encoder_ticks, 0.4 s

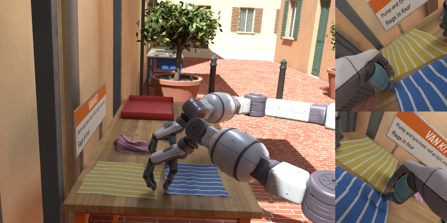R joints 125 37 -84 82 57 -67 50, 970 -157 885, 7 0 -100, 100 1 7, 22, tips 21 37 153, 30 79 155, 6 79 155. L joints 120 30 -76 81 51 -73 52, 972 95 886, 7 1 -100, -100 0 -7, 22, tips 21 -37 153, 30 -79 155, 6 -79 155. Torso joints 269. Base. Camera 963 1219 1459, -1 -97 -26, -100 -1 4
3468,2464,1090,2985,2701,1291,2622,22,21,37,153,30,79,155,6,79,155,3409,2393,1184,2971,2624,1220,2634,22,21,-37,153,30,-79,155,6,-79,155,269,0,0,2048

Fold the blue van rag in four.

3480,2461,1101,2981,2710,1275,2611,31,21,32,153,30,85,155,6,85,155,3423,2389,1194,2969,2632,1204,2626,30,21,-32,153,30,-84,155,6,-84,155,269,0,0,2048
